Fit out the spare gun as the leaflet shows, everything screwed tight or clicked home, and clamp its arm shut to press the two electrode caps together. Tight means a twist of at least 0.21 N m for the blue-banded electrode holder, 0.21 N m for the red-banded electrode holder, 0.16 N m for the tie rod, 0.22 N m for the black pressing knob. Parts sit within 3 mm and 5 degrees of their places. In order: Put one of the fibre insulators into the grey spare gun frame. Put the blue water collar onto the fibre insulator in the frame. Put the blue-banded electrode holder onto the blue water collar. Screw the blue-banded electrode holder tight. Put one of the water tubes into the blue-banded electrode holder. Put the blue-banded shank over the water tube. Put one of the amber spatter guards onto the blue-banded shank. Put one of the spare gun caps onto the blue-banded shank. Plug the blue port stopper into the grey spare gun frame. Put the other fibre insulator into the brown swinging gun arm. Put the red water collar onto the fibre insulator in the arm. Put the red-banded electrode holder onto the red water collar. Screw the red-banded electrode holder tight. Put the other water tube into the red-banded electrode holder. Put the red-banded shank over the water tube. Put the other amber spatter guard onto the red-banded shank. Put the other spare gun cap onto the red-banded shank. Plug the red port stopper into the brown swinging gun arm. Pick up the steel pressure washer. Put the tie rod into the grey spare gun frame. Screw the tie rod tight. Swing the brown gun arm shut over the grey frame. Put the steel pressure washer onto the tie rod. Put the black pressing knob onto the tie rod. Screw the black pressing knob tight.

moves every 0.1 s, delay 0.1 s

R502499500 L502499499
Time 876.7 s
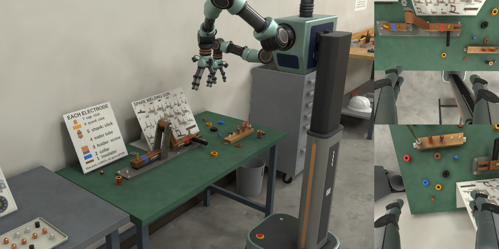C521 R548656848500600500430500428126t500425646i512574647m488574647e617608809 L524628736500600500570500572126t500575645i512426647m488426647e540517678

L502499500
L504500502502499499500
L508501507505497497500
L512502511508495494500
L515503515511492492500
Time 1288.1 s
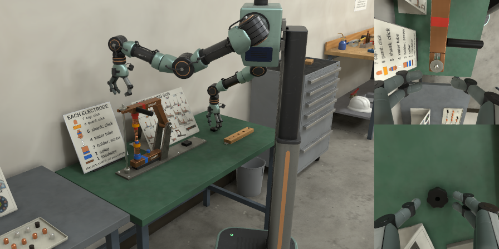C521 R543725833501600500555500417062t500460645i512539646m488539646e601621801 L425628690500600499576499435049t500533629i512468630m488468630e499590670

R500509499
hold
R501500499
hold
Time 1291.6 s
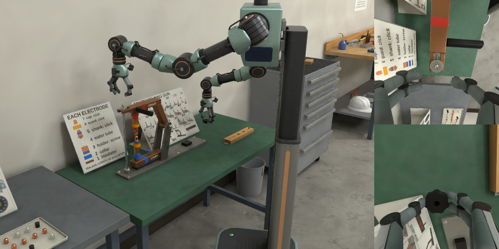C521 R527707821500600500563501423039t500472645i512528647m488528647e600622799 L425628690500600499576499435049t500533629i512468630m488468630e499590670

R474475479500494500500
R479480483500495500500
R487487489
R495493496
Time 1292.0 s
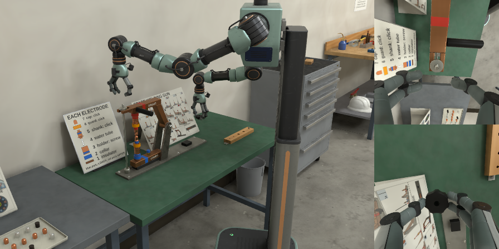C521 R518699815500600500568500427039t500472645i512528647m488528647e594625795 L425628690500600499576499435049t500533629i512468630m488468630e499590670

hold
R501499499
hold
B501504505
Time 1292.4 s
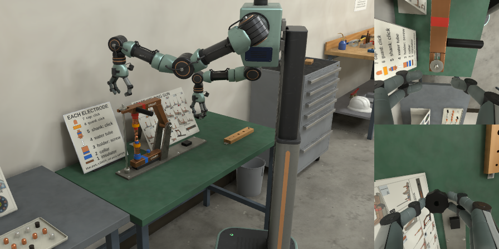C521 R518699814500600500568500427039t500472645i512528647m488528647e594625795 L425628690500600499576499435049t500533629i512468630m488468630e499590670

B502515518
R500498498 B503529536
B505542551
B505550560
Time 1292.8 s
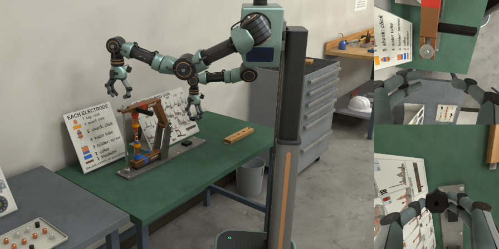C521 R505699798500600499575500434039t500472645i512528647m488528647e582625784 L424628666500600498581499442049t500533629i512468630m488468630e500590650

L500501491 B505552561
B505544553
B504533540
B502516522
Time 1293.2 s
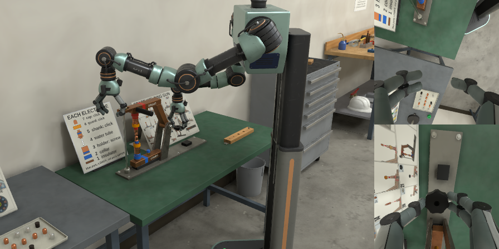C521 R485698761500600501584501446039t500472645i512528647m488528647e564625763 L426629616500600500590500456049t500533629i512468630m488468630e504590618

hold
hold
hold
hold
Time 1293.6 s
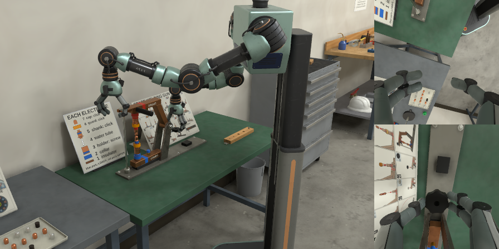C521 R485699763500600500585500447039t500472645i512528647m488528647e563625762 L427628619500600499590499456049t500533629i512468630m488468630e504590617

L501501491501500500500
hold
hold
hold
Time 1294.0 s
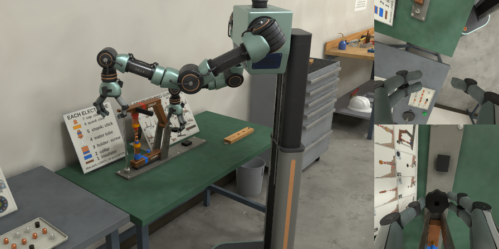C521 R484698760500600500585500447039t500472645i512528647m488528647e563625762 L427629616500600500590500456049t500533629i512468630m488468630e504590616

hold
hold
R497482499502500500500
R492464498506500501500
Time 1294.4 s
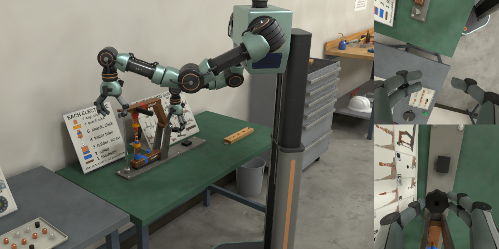C521 R484696762500600501585500447039t500472645i512528647m488528647e563624762 L427628618500600499590499456049t500533629i512468630m488468630e504590616

R483455498512499502500
R475456499517499503500
R469455499520501503500
R467456499520502504500
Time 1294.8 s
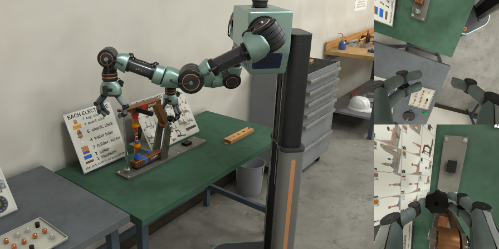C521 R474678762496597522585515449039t500472645i512528647m488528647e556627755 L427628617500600499590499456049t500533629i512468630m488468630e504590616

R466457498518503505500
R467458498516505507500
R466458498514506509500
R465461497510506510500
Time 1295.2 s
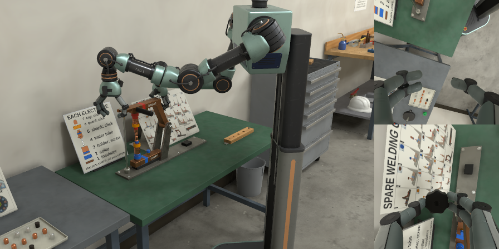C521 R459660762489589545579535449039t500472645i512528647m488528647e543627741 L427628617500600499590499456049t500533629i512468630m488468630e504590616

R465464489505502509500
R465468480501497507500
R467475470497492503500
R470480462493488499500
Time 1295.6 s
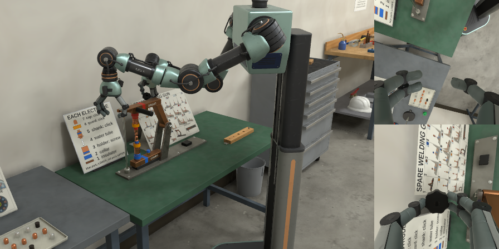C521 R444647754480587546577543452039t500472645i512528647m488528647e531623732 L427628617500600499590499456049t500533629i512468630m488468630e504590616

R474482457491485497500
R476483455490485496500
R479484454490485494500
R482484454491486493500
